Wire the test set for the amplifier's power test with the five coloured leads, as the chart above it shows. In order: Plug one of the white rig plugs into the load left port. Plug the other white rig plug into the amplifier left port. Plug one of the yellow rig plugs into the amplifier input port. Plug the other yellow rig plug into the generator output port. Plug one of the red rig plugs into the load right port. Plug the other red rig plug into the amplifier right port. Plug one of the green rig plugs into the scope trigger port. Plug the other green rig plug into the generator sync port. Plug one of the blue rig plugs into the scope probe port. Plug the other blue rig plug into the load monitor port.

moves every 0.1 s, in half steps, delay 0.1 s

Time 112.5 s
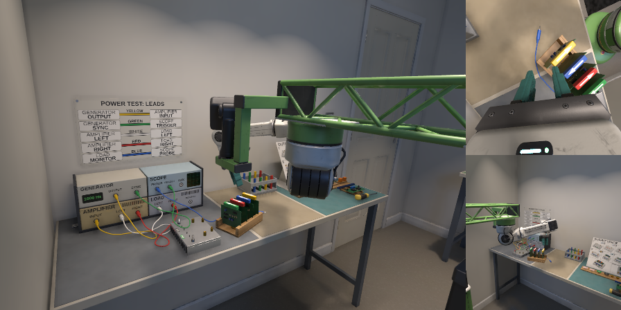C514 R507602523536593494524484404036e564534506

R580540518496548472500e498500501
R574564516494544473500e492526509
R564578512493540475500e491550513
R548578508492530481500e493558512
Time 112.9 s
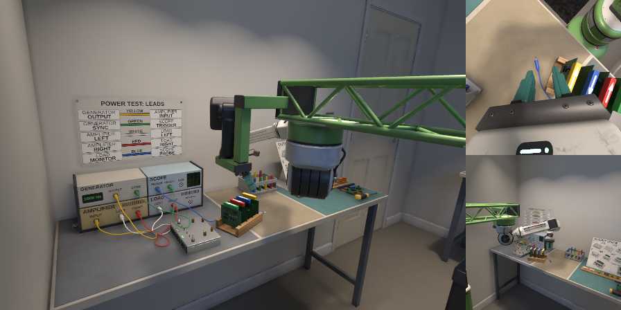C514 R524610527549584475485481403036e565533506

R532566503494520487500
R514544498498510492500
R503528495
R499514498
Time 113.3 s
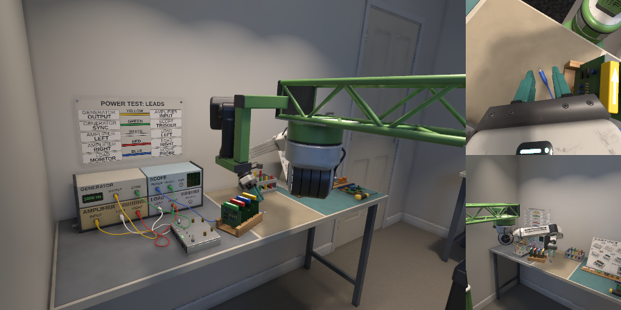C514 R531624528553577463466479408036e563544508

R499510498
hold
hold
hold
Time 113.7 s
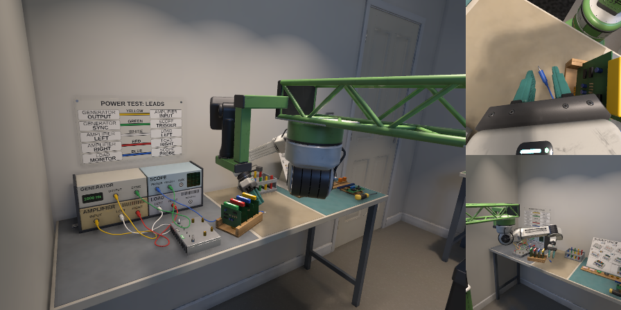C514 R531627527553577464467479408036e563545508

R502510499501500502491
R504522499
R503530497500498500500
R501532496
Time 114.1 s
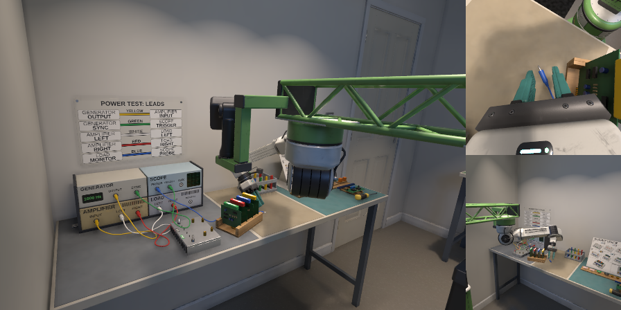C514 R532630527552577464467479408036e563547508

R498526494
R499518496
R498508499
hold
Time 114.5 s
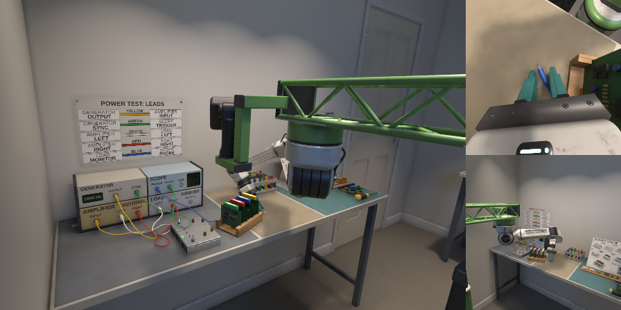C514 R532635526553577464467479408027e562550509

hold
R500502500500500500473
hold
hold
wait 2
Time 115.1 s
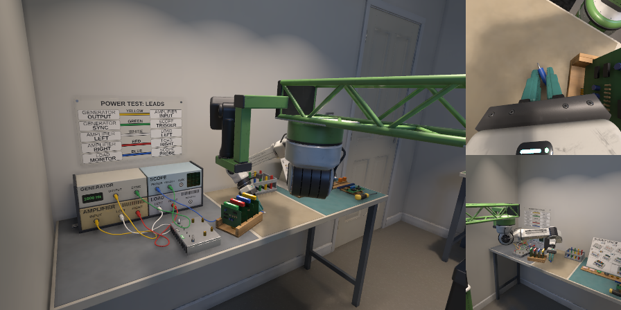C514 R531635526553577464467479408014e562550509

R500500500
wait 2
R500488500
R501472502
R495446506502494499500
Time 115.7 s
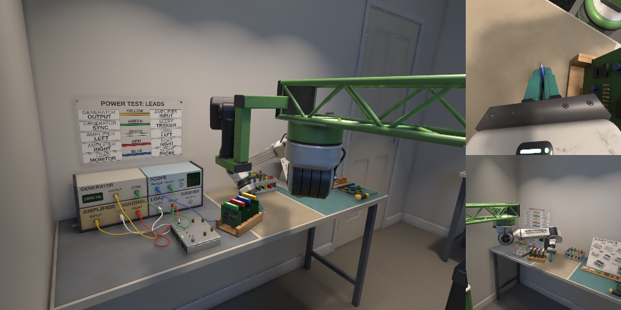C514 R531634526553577464467479408011e562550509

R488430514504486499500
R471432530510472497500
R457446544516458497500
R443462555520446498500
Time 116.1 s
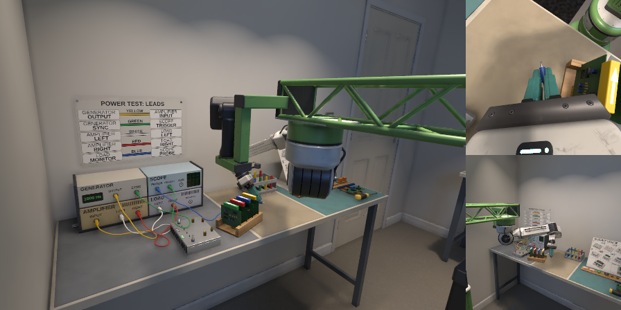C514 R529622530557578473477483404011e560540508

R438472556521440500500
R434474543517436501500
R430470523513434502500
R427470501507434502500
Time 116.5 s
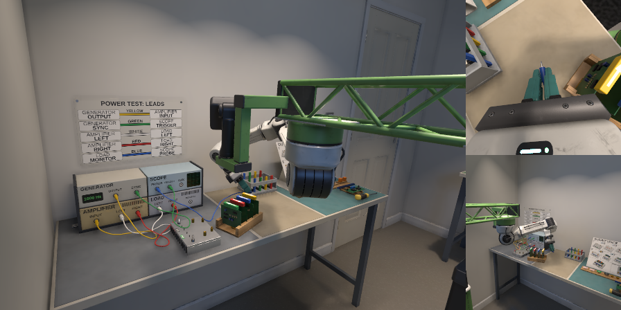C514 R515615540561579509520497402011e549532507

R426474484502434501500
R426480476500434500500e494488495
R426482476500434500500e498496499
R425490474500434500500e501504502
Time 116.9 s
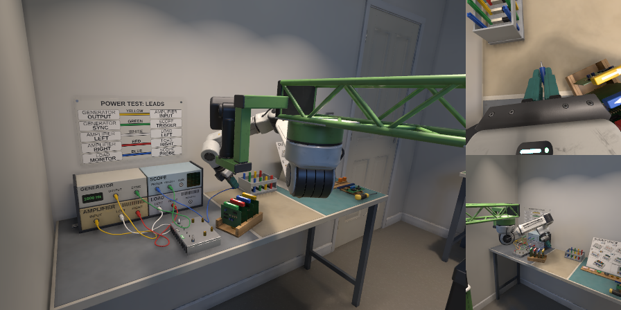C514 R500609538547579539564500423011e544525505

R426494470500434500500e499508502
R432512468500434500500e501508502
R433522464501434502500e498504501
R436530461501434502500
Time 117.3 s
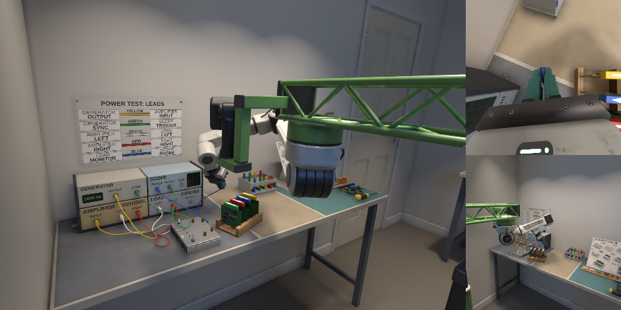C514 R484609532523579557593500463011e544526505

R437534458500434500500
R439538458500434500500
R439538458500434500500
R441536463500438500500
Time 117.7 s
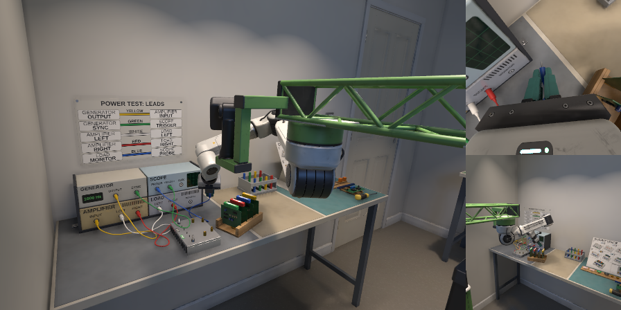C514 R470616523493578562599500511011e543528506

R443536471498444501500e502516506
R452530492499458502500e499516504
R464524511501474502500
R475516520
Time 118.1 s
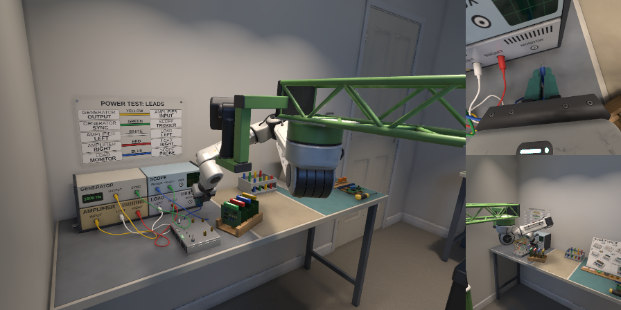C514 R458624518468578553586500551011e542533507

R485508519500498500500
R492502515
R497500509
R499500504
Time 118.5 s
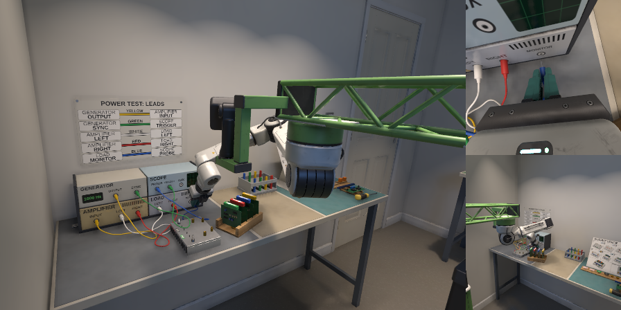C514 R455626522467578553585500553011e541534507

hold
hold
hold
R496500507
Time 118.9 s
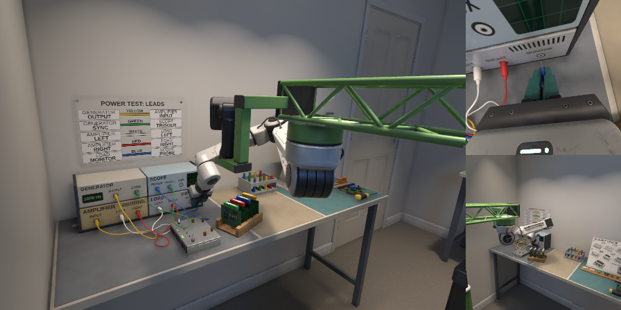C514 R454626522467578553585500553011e541535508

R492500515
R491500517
R490498516
R489498518
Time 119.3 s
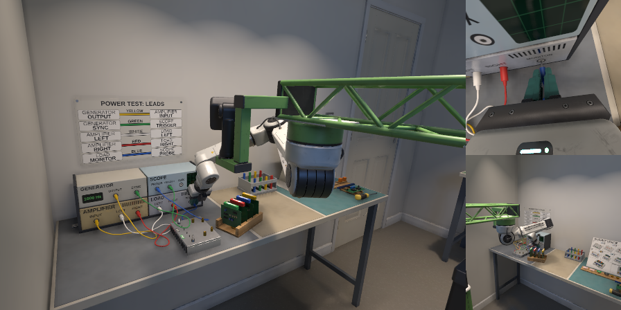C514 R453626525467578553585500553011e541535508

R490498522
R487498527
R488496529e491496498
R488496529e491498498
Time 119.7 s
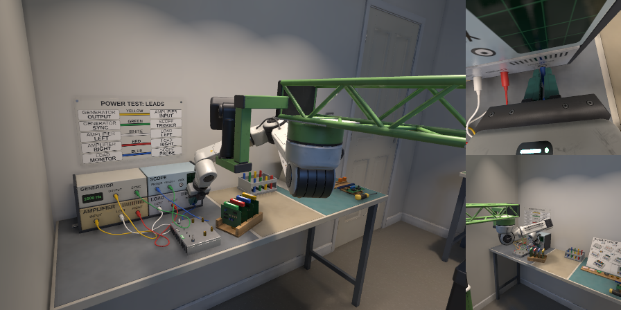C514 R451626527468580551585500553011e540536508

hold
hold
hold
R497496511
R499496502507500504510
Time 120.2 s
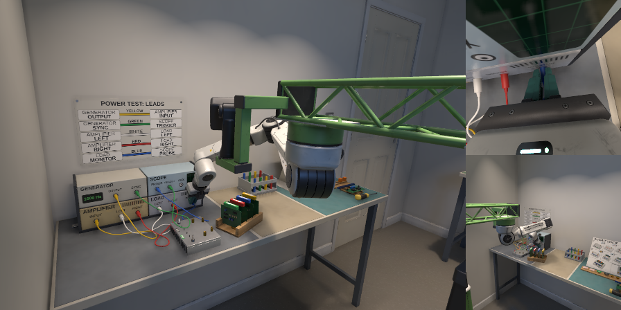C514 R451626528468580550585500553011e539535507

R501496502
hold
hold
R500498500
